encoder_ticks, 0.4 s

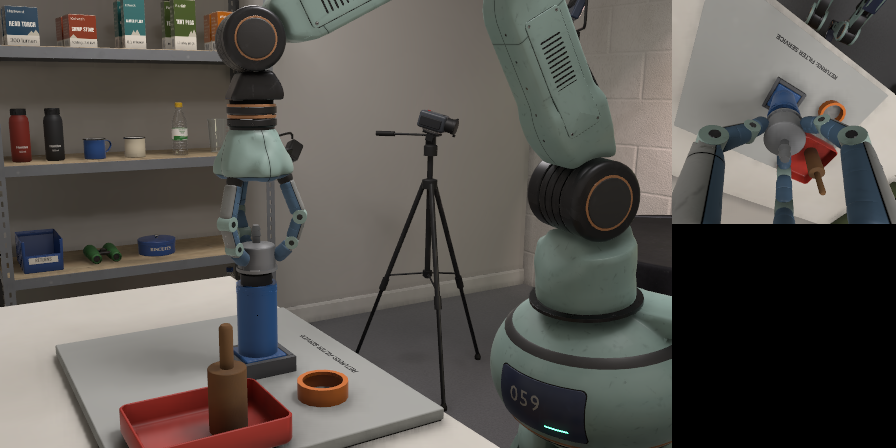R joints 20 12 96 4 63 -103, 436 -154 170, -1 0 -100, 14 99 0, 39, tips 0 -28 146, 25 15 146, -23 13 146. Torso joints 229. Base. Camera 891 564 367, -62 -76 -19, -78 63 0
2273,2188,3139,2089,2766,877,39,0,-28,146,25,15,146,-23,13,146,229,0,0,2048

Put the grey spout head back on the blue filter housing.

2272,2193,3144,2090,2756,877,24,0,-10,140,5,2,137,-3,1,136,229,0,0,2048
